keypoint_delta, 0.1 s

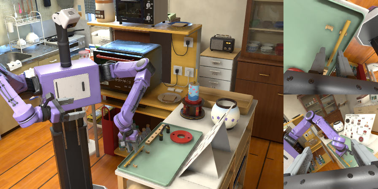R -289 563 1132, 77 15 62, 58 24 -78, 94. L -64 906 1317, 19 96 21, -92 10 38, 28. Base. Camera 1000, -1 41 91, 100 2 0

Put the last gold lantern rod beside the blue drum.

R500500500 L466520450502489528499495522 B500500500
